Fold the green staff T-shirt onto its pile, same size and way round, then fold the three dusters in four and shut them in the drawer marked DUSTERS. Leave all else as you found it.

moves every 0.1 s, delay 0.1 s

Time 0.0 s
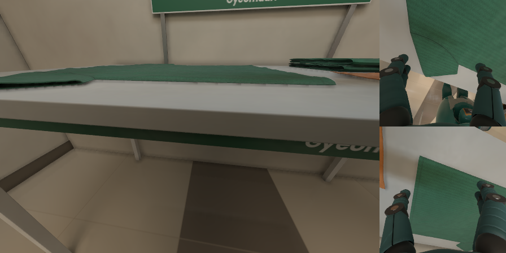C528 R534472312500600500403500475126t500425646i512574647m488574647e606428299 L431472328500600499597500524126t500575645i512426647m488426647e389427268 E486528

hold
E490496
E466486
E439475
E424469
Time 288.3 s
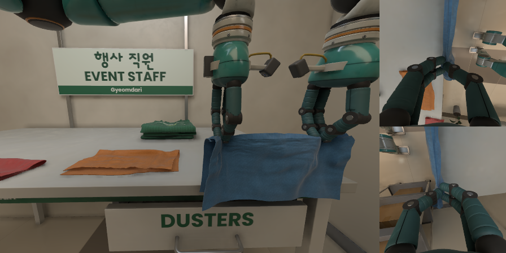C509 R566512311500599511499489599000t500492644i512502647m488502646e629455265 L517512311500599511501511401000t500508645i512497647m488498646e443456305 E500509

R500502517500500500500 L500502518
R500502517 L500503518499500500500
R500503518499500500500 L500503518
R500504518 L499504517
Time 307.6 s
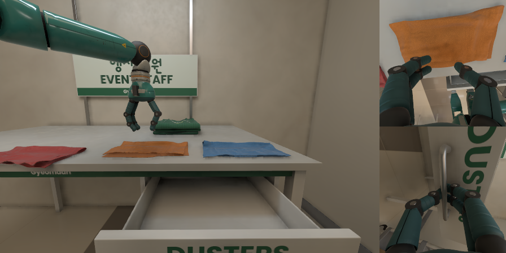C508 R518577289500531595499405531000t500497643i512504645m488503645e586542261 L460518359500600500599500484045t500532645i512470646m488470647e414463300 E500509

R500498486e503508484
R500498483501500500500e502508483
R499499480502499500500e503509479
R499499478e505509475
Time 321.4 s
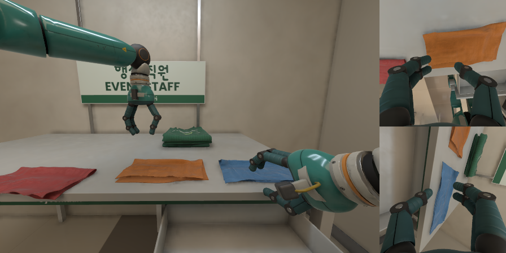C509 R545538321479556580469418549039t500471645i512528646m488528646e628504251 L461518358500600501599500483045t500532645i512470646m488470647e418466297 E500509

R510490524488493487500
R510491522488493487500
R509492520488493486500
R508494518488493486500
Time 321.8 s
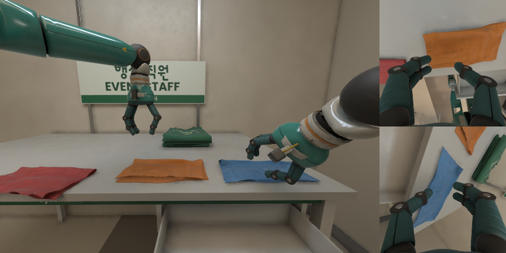C509 R550534332485572567448436557039t500471645i512528646m488528646e626492262 L461518358500600501599500483045t500532645i512470646m488470647e418466297 E500509

R508497517488492488500 L501501500
R508499516489490490500 L503503500500499500500
R508499514489487492500 L505505499
R508499514490485493500 L507506498500498500500
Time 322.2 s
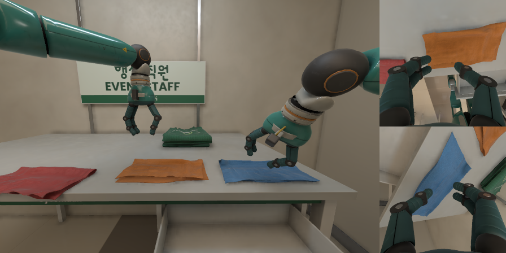C509 R554533338490585552431457557039t500471645i512528646m488528646e623486269 L462519358500600501599500484045t500532645i512470646m488470647e419466297 E500509

R507499514490485494500 L509507498500498500500
R507500514490484494500 L510509499500498500500m500501500
R507500513490484493500 L510509499500497500500t500496500i500503500m500503500
R507501512490485493500 L510509498500497500500t500500501i500500501m500501500
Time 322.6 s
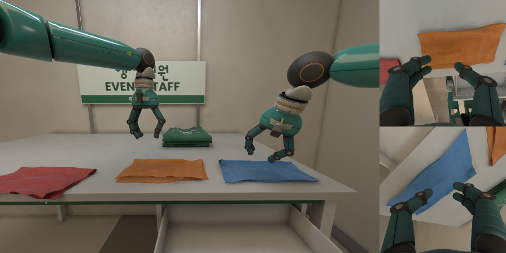C509 R557533344488592536415472545039t500471645i512528646m488528646e619482274 L465522357500600501599500487045t500532645i512470646m488470647e421468298 E500509

R506501511490485494500 L511510498500497500500t500497500i500503500m500503500
R505501510491485494500 L510510499500497500500t500501500i500501500m500499500
R505501509491486494500 L510509499500497500500t500500499i500500499m500499500
R504501507492488495500 L511509498500498500500m500499500
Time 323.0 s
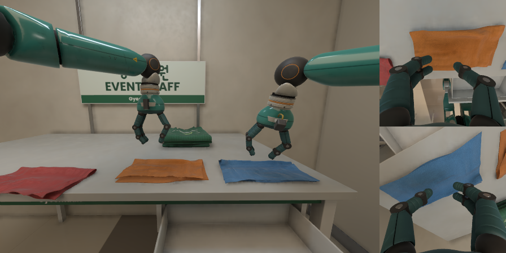C509 R559533348491598520405485528039t500471645i512528646m488528646e612481280 L470526357500600501600500492041t500530646i512472647m488472647e424470298 E500509

R503501506493489495500 L511509498500498500500
R503501505494490495500 L510509499500497500500i500500501
R503502504494491496500 L510509499500497500500t500499501
R502502503494492497500 L510509498500497500500t500501501i500499501
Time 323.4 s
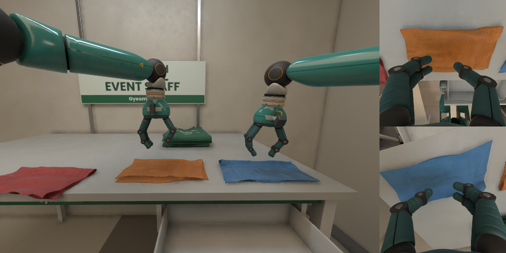C509 R561534351496600509401495513039t500471645i512528646m488528646e606480285 L474530356500600500600500496042t500530645i512471646m488471647e427472299 E500509

R502501502495493497500 L509508498500498500500t500497499i500502499m500503499
R501501501497494497500 L507507499500498500500t500499500i500501500m500501500
R501502501497495498500 L505505500
R501501501498496499500 L504503500
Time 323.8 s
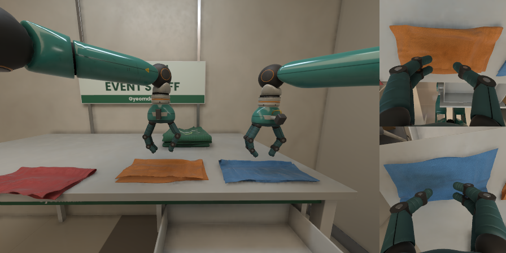C509 R562535351499600502400499503039t500471645i512528646m488528646e602480288 L478534355500600500600500499040t500529645i512472647m488473646e429474299 E500509

R501500501499498499500
hold
L500500499
hold
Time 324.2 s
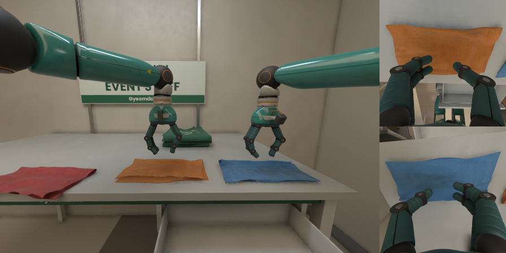C509 R562535351500600500400500500039t500471645i512528646m488528646e601480288 L479534355500600500600500499040t500529645i512472647m488472647e429474299 E500509

hold
R500502500
R501505501t500499500i500501500m500501500
R501509502
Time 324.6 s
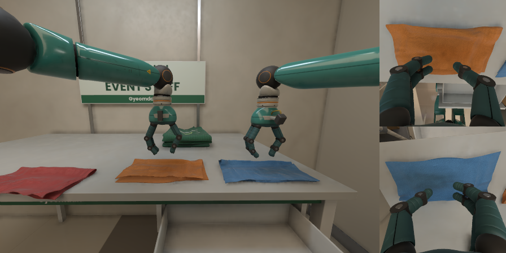C509 R562535351500600500400500500039t500471645i512528646m488528646e601480288 L479534355500600500600500499040t500529646i512472647m488472647e429474299 E500509

R502512502500500501500
R501514502
R501514502
R501513501
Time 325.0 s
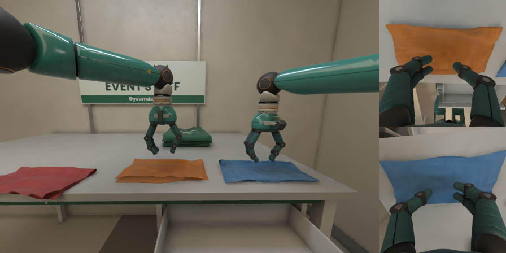C509 R563541352499600500400499500041t500470645i512529646m488528646e601483288 L479534355500600500600500499040t500529646i512472647m488472647e429474299 E500509

R501513501e500502500
R500513501
R500512500
R500510500
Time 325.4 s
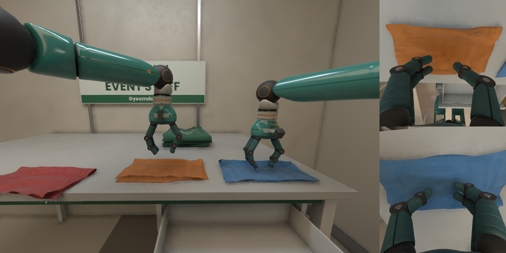C509 R563546353499600500400499500041t500470645i512529646m488528646e600484288 L479534355500600500600500499040t500529646i512472647m488472647e429474299 E500509

R500508500
R500504500
hold
hold
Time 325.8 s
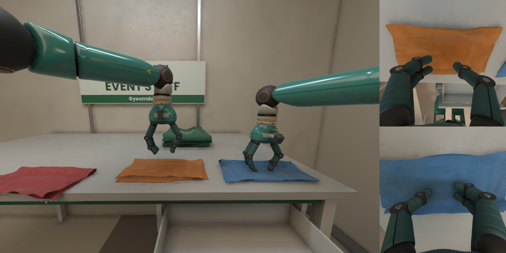C509 R563549353499600500400499500041t500470645i512529646m488528646e600485288 L479534355500600500600500499040t500529646i512472647m488472647e429474299 E500509

hold
R500501500
R500502500
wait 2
Rt500504500i500495500m500496500
hold
Rt500504500m500496500
Rt500504500i500496500m500496500
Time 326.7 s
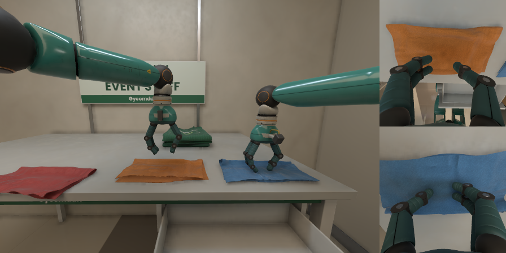C509 R563549353499600500400499500034t500474645i512525646m488525646e600485288 L479534355500600500600500499040t500529645i512472647m488472647e429474300 E500509

Rt500504500i500496500m500496500
Rt500504500i500496500m500496500
Rt500504500i500496500m500496500
Rt500504500i500496500m500496500
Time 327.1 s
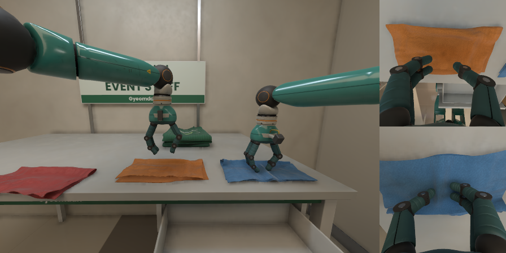C509 R563549353499600500400499500026t500478645i512521646m488521646e600485288 L479534355500600500600500499040t500529646i512472647m488472647e429474300 E500509

Rt500504500i500496500m500496500
Rt500504500i500496500m500496500
Rt500504500i500496500m500496500
Rt500504500i500496500m500496500
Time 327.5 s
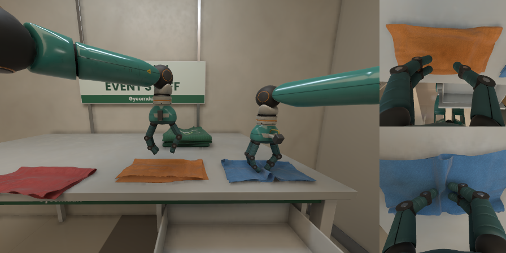C509 R563549353499600500400499500017t500482645i512516646m488517646e600485288 L479534355500600500600500499040t500529646i512472647m488472647e429474300 E500509

Rt500504500i500496500m500496500
Rt500504500i500496500m500496500
Rt500504500i500496500m500496500
Rt500504500i500495500m500496500
Rt500505500i500495500m500495500
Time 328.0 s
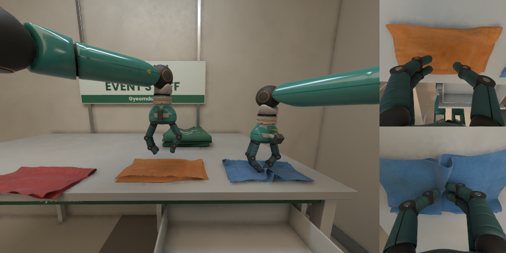C509 R563549353499600500400499500010t500486645i512513647m488513646e600485288 L479534355500600500600500499040t500529646i512472647m488472647e429474300 E500509

Rt500505500i500495500m500495500
Rt500505500i500494500m500495500
Rt500505500i500494500m500495500
Rt500506500i500494500m500495500
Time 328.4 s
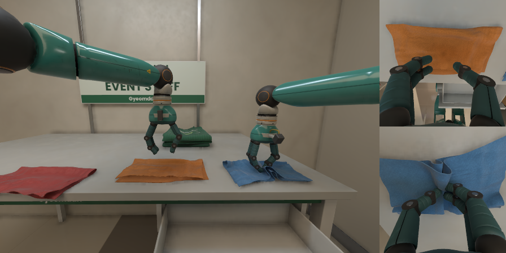C509 R563548353499600500400499500002t500490646i512509647m488508647e600485288 L479534355500600500600500499040t500529646i512472647m488472647e429474300 E500509

Rt500501499i500493499m500494499
Ri500493499m500493499
Rt500509496i500493497m500494497
Rt500520491i500487493m500488493
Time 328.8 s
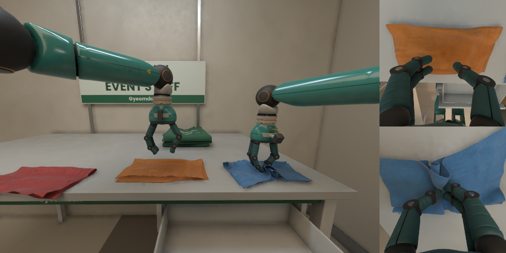C509 R563548353499600500400499500000t500488646i512505648m488505648e600485288 L479534355500600500600500499040t500529646i512472647m488472647e429474300 E500509

Rt500529485i500481489m500481489
Rt500530483i500479488m500479489
hold
Rm500480489
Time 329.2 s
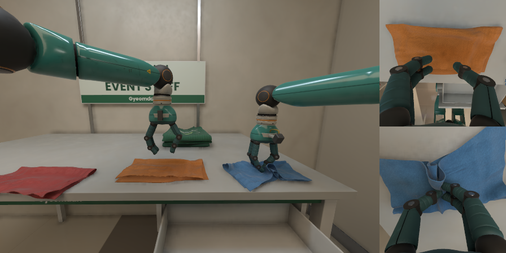C509 R563548353499600500400499500000t500491646i512505647m488505646e600485288 L479534355500600500600500499040t500529646i512472647m488472647e429474300 E500509

hold
R500503500
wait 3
R500502499
R500500499
R500496500
R500492500500500501500
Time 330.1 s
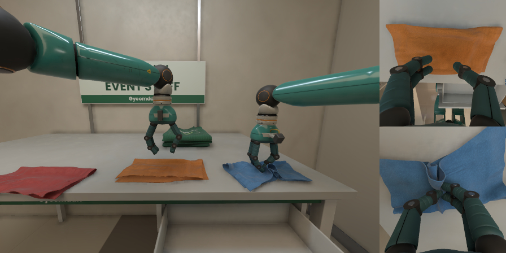C509 R563548353499600500400499500000t500492646i512505647m488505646e600485288 L479534355500600500600500499040t500529646i512472647m488472647e429474299 E500509

R500490500
R500489500
R500489500
R500489500
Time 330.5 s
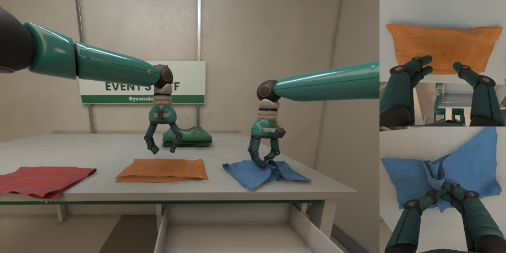C509 R563543353498600500400498500000t500492646i512505647m488505646e601483288 L479534355500600500600500499040t500529646i512472647m488472647e429474299 E500509

R500489500
R500489499
R500490499
R500491499
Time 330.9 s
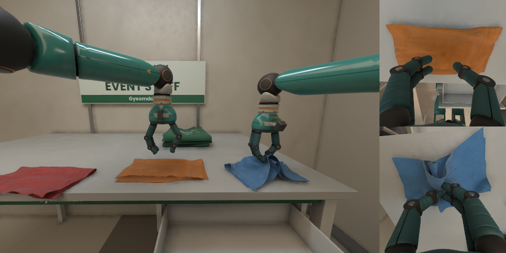C509 R563539353498600500400498500000t500492646i512505647m488505646e602481288 L479534355500600500600500499040t500529646i512472647m488472647e429474299 E500509

R500493499
R500495499
hold
hold
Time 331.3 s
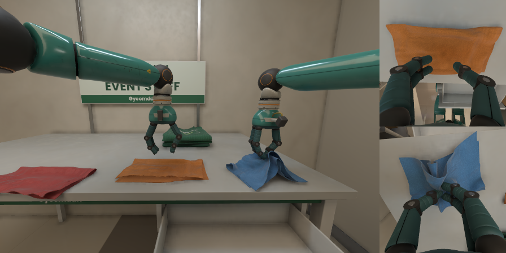C509 R563536352499600500400499500000t500492646i512505647m488505646e602480288 L479534355500600500600500499040t500529646i512472647m488472647e429474299 E500509

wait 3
R500497500
R500494500
R500490499
R500487499
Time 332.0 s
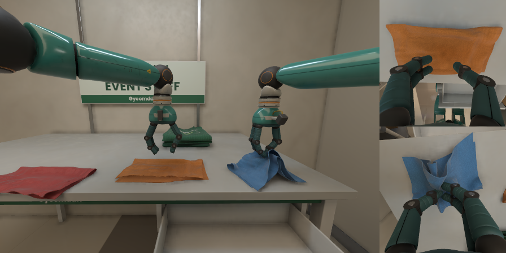C509 R563534352498600500400498500000t500492646i512505647m488505646e602479288 L479534355500600500600500499040t500529646i512472647m488472647e429474299 E500509

R500484498
R499483498
R500482498
R500482497
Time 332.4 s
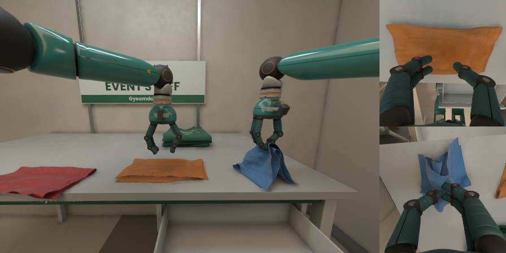C509 R563527351499600500400499500000t500492646i512505647m488505646e603476288 L479534355500600500600500499040t500529646i512472647m488472647e429474299 E500509

R500482496
R500482496
R500482496
R500483495e502489499
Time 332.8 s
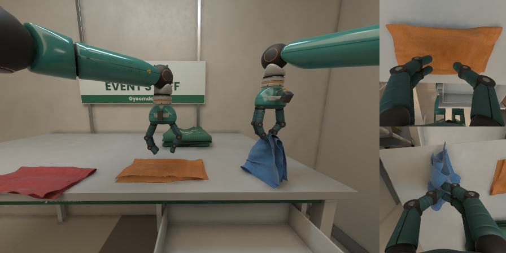C509 R563519350499600500400499500000t500492646i512505647m488505646e604472287 L479534355500600500600500499040t500529646i512472647m488472647e429474299 E500509

R500485494
R500486495
R500491496
R500493497
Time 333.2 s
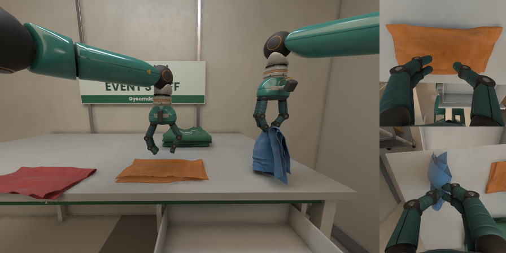C509 R563513347499600500400499500000t500492646i512505647m488505646e605469286 L479534355500600500600500499040t500529645i512472647m488472647e429474299 E500509

hold
hold
hold
hold
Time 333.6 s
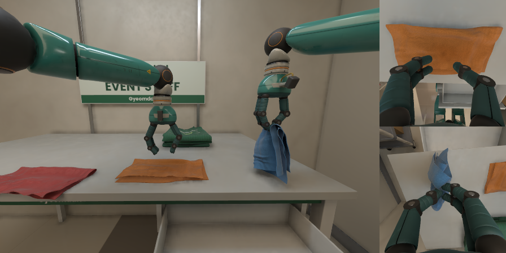C509 R563512347499600500400499500000t500492646i512505647m488505646e605469286 L479534355500600500600500499040t500529646i512472647m488472647e429474299 E500509

hold
hold
hold
hold
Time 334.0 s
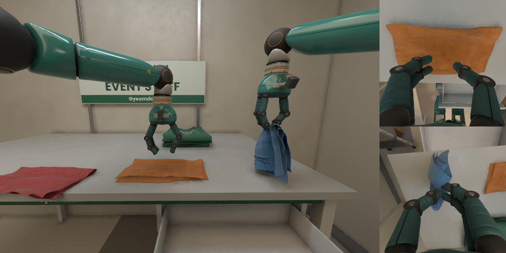C509 R563512347499600500400499500000t500492646i512505647m488505646e605469286 L479534355500600500600500499040t500529646i512472647m488472647e429474299 E500509

hold
hold
hold
hold
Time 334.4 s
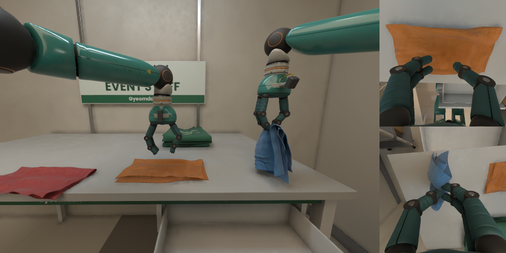C509 R563512347499600500400499500000t500492646i512505647m488505646e605469286 L479534355500600500600500499040t500529646i512472647m488472647e429474299 E500509

hold
hold
hold
hold
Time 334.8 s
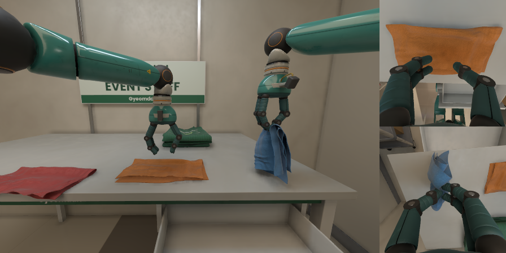C509 R563512347499600500400499500000t500492646i512505647m488505646e605469286 L479534355500600500600500499040t500529645i512472647m488472647e429474299 E500509

hold
hold
hold
R498499496
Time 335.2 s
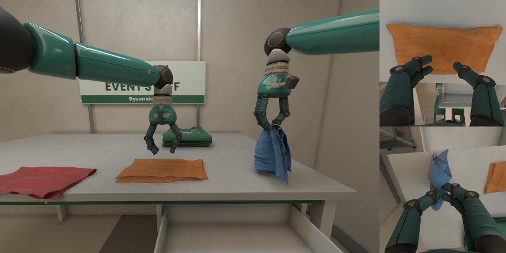C509 R563512347499600500400499500000t500492646i512505647m488505646e605469286 L479534355500600500600500499040t500529646i512472647m488472647e429474299 E500509

R497498492
R495498489501500500500
R494498486
R492498483501500501500
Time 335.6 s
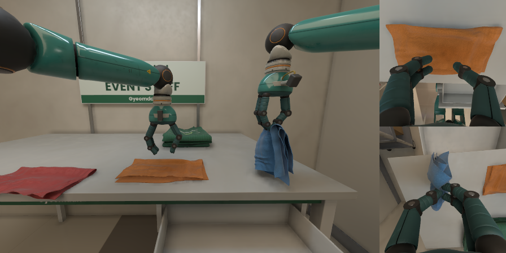C509 R561512342499600501400499500000t500492646i512505647m488505646e607469285 L479534355500600500600500499040t500529646i512472647m488472647e429474299 E500509

R490498480
R488498477501500501500
R486499475501500501500
R484499475502500501500
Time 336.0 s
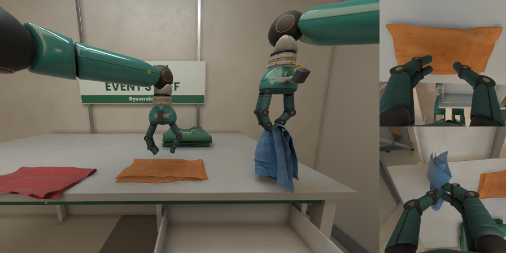C509 R556511333497600503400497500000t500492646i512505647m488505646e611469282 L479534355500600500600500499040t500529646i512472647m488472647e429474299 E500509

R481500474
R480500474501500501500e502498498
R479502475e500498500
R477504476501500502500
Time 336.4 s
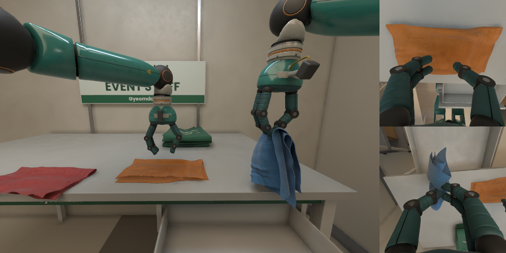C509 R547511322496600506400496500000t500492646i512505647m488505646e612469281 L479534355500600500600500499040t500529645i512472647m488472647e429474299 E500509

R475507476
R474509476500500502500
R473512478500500502500
R474514481500500502500
